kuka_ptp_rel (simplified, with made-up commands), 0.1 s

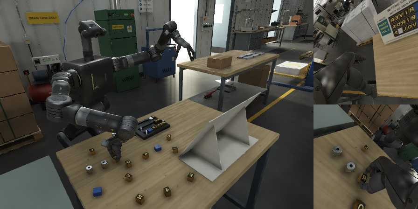R joints 92 44 -101 64 114 -109 -146, 465 -348 26, 0 0 -100, -97 23 0, 13, tips 15 26 125, 15 65 126, 6 44 74, -10 40 66, -21 39 59. L joints 104 52 -56 86 73 -100 27, 540 338 356, 0 0 -100, -100 1 0, 96, tips 15 12 123, 21 -106 124, 4 -106 125, -13 -107 122, -28 -104 102. Torso joints 245. Base. Camera 980 -852 612, -44 79 -42, 88 47 -4

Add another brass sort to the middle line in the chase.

R: GRIP(0.0)
R: SET_thumb({thumb_x 1.0, thumb_y 5.2, thumb_z -1.9})
R: SET_index({index_x 1.8, index_y -5.5, index_z -2.1})
R: SET_middle({middle_x 0.1, middle_y -0.1, middle_z -2.3})
R: SET_ring({ring_x 0.0, ring_y 0.0, ring_z -2.0})
R: SET_little({little_x 0.0, little_y 0.0, little_z -2.0})
